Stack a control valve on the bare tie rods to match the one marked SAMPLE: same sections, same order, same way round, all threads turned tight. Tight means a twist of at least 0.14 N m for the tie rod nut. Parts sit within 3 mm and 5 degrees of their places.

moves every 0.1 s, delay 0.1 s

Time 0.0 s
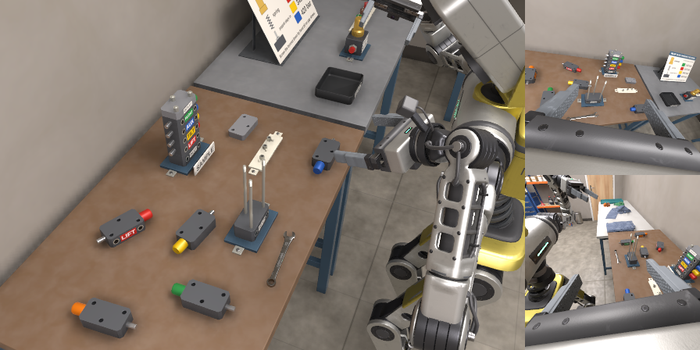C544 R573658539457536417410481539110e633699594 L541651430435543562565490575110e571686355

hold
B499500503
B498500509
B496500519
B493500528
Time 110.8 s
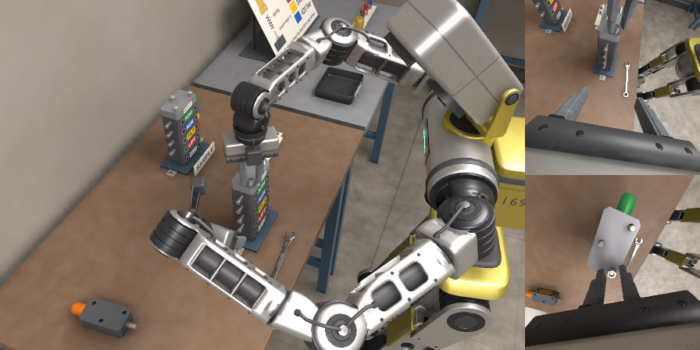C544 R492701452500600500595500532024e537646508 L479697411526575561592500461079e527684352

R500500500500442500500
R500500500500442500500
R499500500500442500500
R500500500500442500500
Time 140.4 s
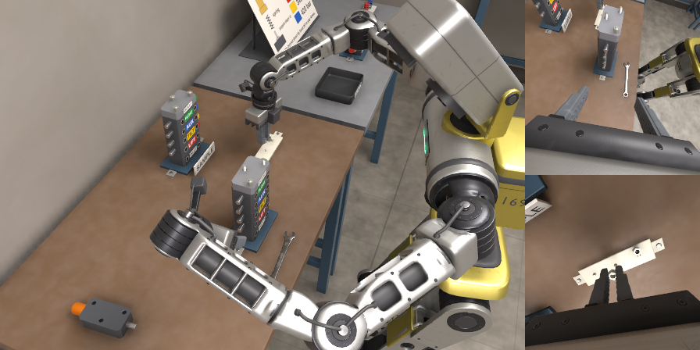C544 R498739532499600500552500585012e562667562 L480697411526575561592500461079e527684352

R493485465500452500500e485492486
R493484466500452500500e485491485
R493481466500452500500
R493478466500452499500
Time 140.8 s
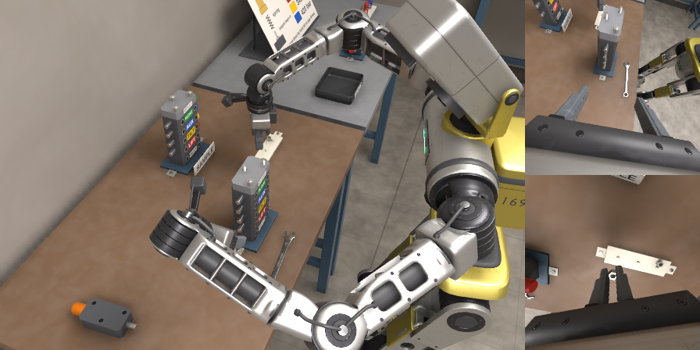C544 R495732517499600500482499598012e555664556 L479697411526575561592500461079e527684352

R492473467500452500500
R492470467500452500500
R492467468500452500500
R491464468500452500500
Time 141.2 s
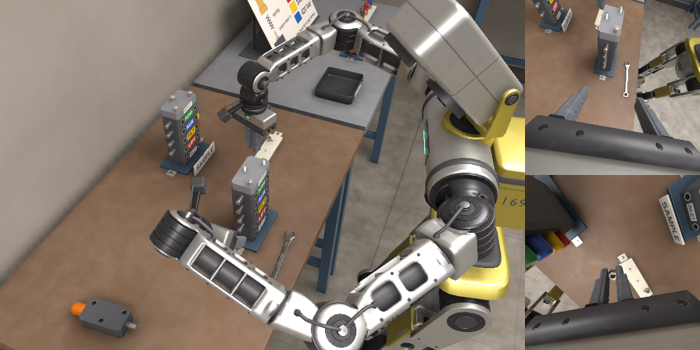C544 R492720502499600500420499560012e548660548 L479697411526575561592500461079e527684352

R491462469500452500500
R492463471500451500500
R493467473500451500500
R495473474500452500500e491488474
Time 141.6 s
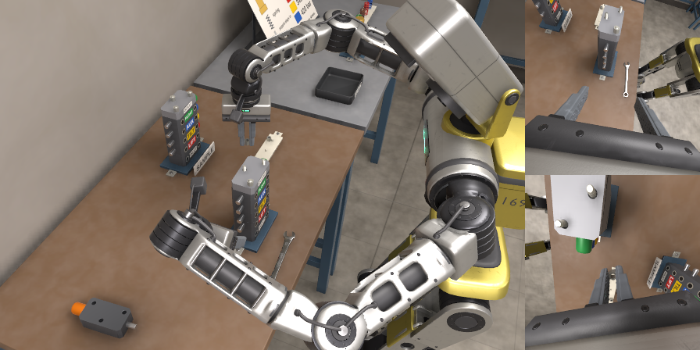C544 R488704489500600500400499490012e543655536 L479697411526575561592500461079e527684352

R497479475500452500500e493489476
R498484477501451500500
R498489479501451500500
R499492480500452500500
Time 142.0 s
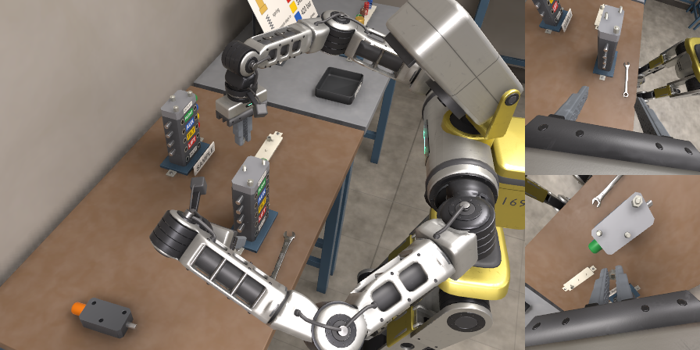C544 R487694477500600500434500425012e539650525 L480697411526575561592500461079e527684352

R500496481500452500500
R501499482500452500500
R502501483500452500500
R502502484500455500500
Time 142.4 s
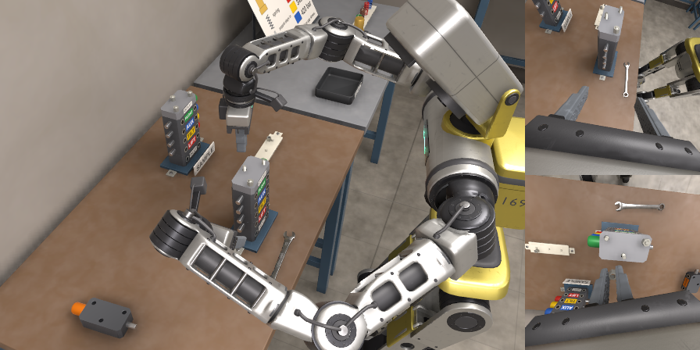C544 R487692469500600500502500400012e537651518 L479697411526575561592500461079e527684352

R502503488500465500500
R502503491500476500500
R501501495500487500500
hold
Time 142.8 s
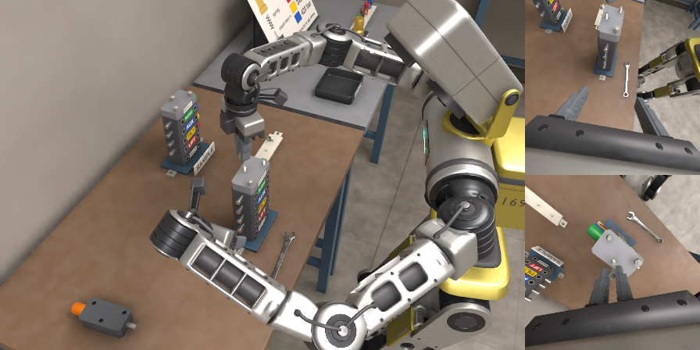C544 R488693463500600500553500415012e536652514 L479697411526575561592500461079e527684352

R500500500
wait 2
R501502501
R503504502
R503505502
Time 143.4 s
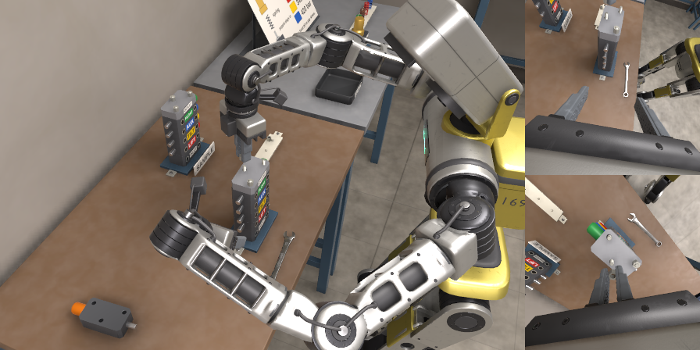C544 R488693463500600500557500418012e536652514 L479697411526575561592500461079e527684352

R502504502
R501505502
R500506501
R500506500
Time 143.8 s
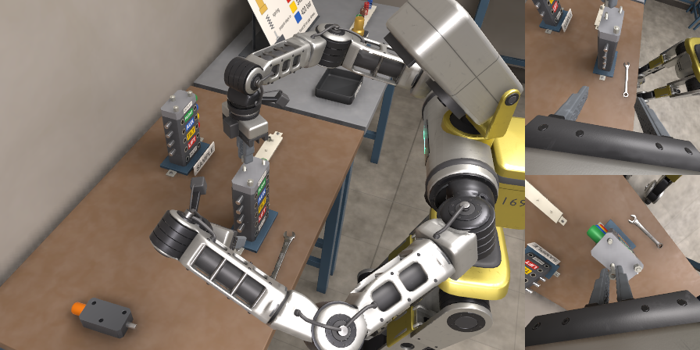C544 R489695464500600500556500417012e536653516 L479697411526575561592500461079e527684352

R500505500
R500505500
R500506500
R500506500
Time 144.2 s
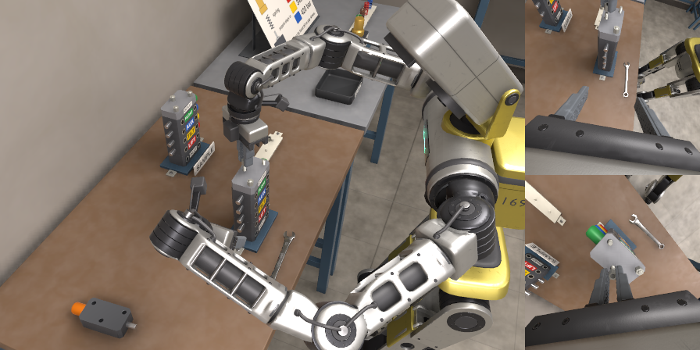C544 R489698464500600500556500417012e536655517 L479697411526575561592500461079e527684352

R500505500
R500505500
R500506500
R500504500
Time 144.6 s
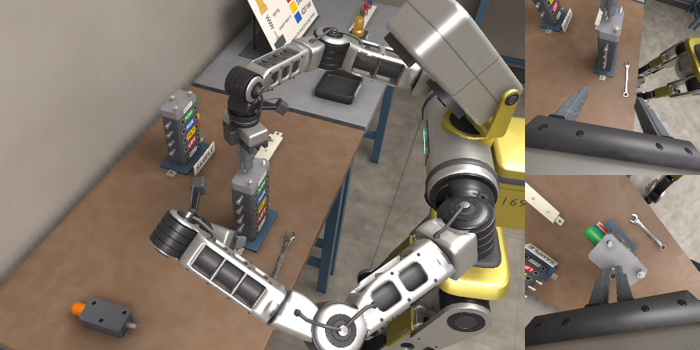C544 R489700464500600500556500417012e536656517 L479697411526575561592500461079e527684352

hold
hold
R501503499499524500500
R501503498499548500500
R501503498500556500500
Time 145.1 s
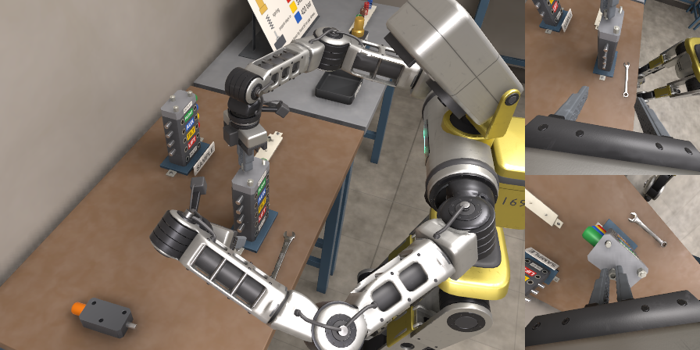C544 R489701464499600500544500410012e536656518 L480697411526575561592500461079e527684352

R501503498500557500500e500495498
R500503498499557499500
R500503497499557499500
R499503497500557500500
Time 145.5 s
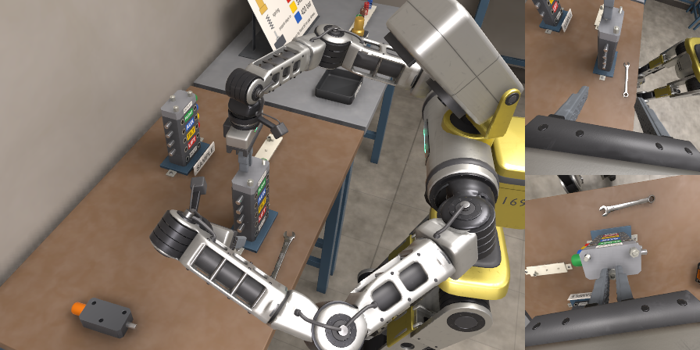C544 R489701463499600500460500408012e536654517 L480697411526575561592500461079e527684352

R499502498500557500500
R498502498499557500500
R498502498499557500500
R498502499499557500500
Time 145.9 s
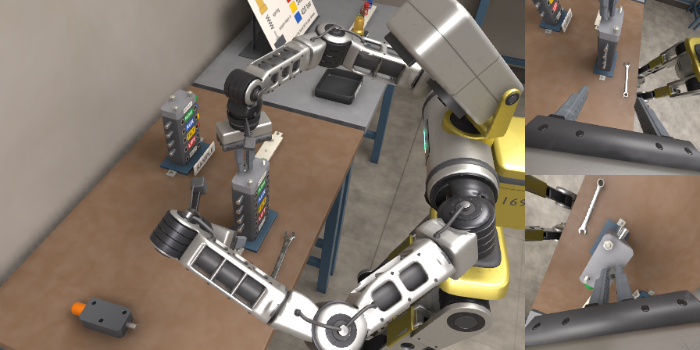C544 R488701462500600500404500471012e536653516 L480697411526575561592500461079e527684352

R497502499499557500500e501494498
R497502500500558500500
R497503500500558500500
R498502501500557500500
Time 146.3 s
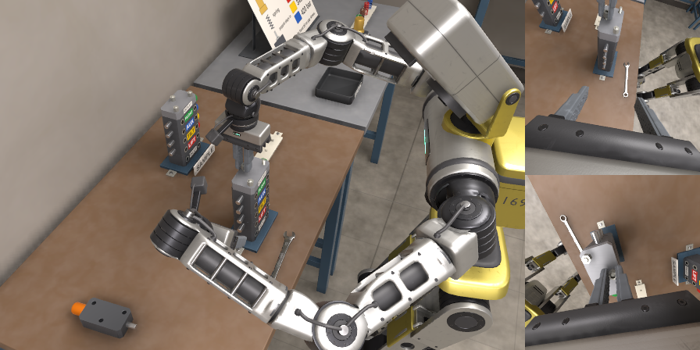C544 R488701463500600500416500555012e537651515 L480697411526575561592500461079e527684352

R498502501500557501500
R498503501500558501500
R498503502500558500500
R499503502500557500500
